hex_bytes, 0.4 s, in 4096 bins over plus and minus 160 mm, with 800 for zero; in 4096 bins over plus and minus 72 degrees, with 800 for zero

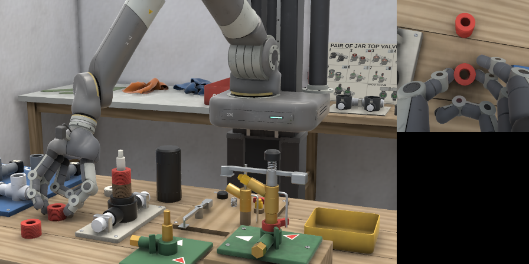R -307 427 1267, -21 84 -51, -95 -5 31, 33, tips 0 -26 176, 30 32 178, 0 30 181, -30 -25 119. Camera 456, 0 21 98, 100 1 0

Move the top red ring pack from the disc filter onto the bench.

80080080080080080098680069181A800800800800943827800800800
